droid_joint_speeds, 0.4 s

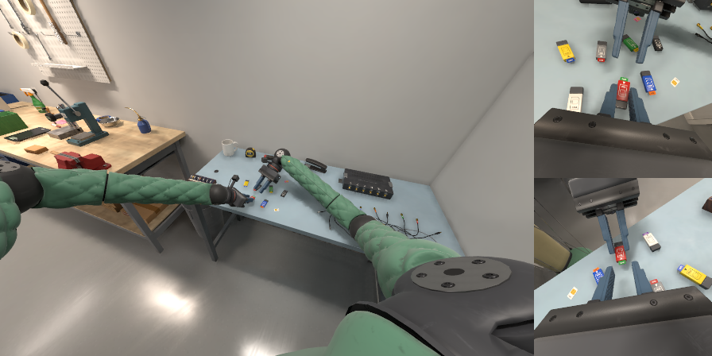R joints 33 36 -24 84 -83 100 -82, 781 -284 56, -25 76 -60, 95 32 0, 31. L joints 90 15 -121 96 -140 13 52, 756 -221 38, 25 -73 -64, -95 -32 0, 21. Torso joints 761. Camera 144 -40 681, 71 -32 -63, -41 -91 0

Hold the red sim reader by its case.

[-0.05, -0.02, -0.03, 0.04, -0.03, -0.06, 0.01, 0.72, 0.00, 0.00, 0.00, 0.00, 0.00, 0.00, 0.00, 1.00, 0.000]
